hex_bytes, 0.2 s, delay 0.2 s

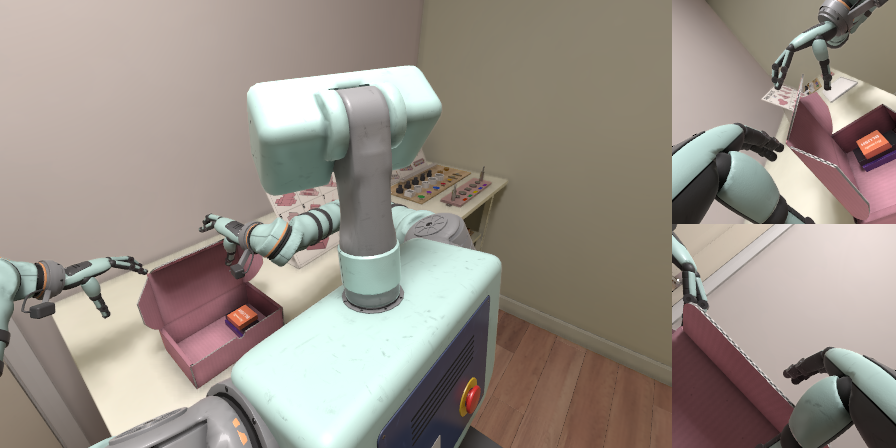R -267 393 632, -54 75 37, -61 -66 45, 81, tips 13 -8 103, 17 87 105, 4 90 104. L -423 434 523, 28 91 29, -38 38 -84, 81, tips 13 11 103, 18 -90 104, 3 -89 105. Base. Camera 632, 0 47 88, 100 0 0

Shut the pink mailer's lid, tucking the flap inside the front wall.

73B7BD7CC779A1C63D00080080080080080080080080080083C7988627F37FF7FC000800800800800800800800800800800800800
